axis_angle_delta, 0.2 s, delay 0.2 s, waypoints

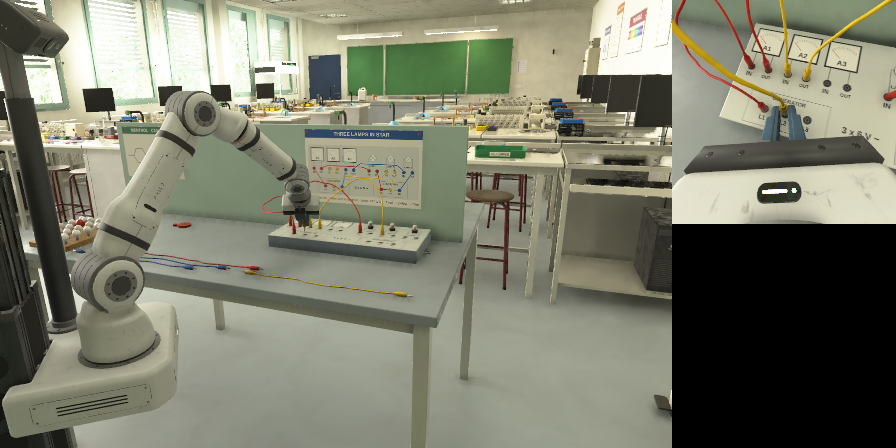R 576 431 90, 20 61 -76, 94 -33 -1, 10. Base. Camera 260 -1012 525, 27 92 -29, 96 -29 -3

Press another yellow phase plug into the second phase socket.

position: 0.0 0.0 -1.0; rotation: 0.01 -1.00 0.03 1.5; gripper: 0.0
base: 0.0 0.0 0.0
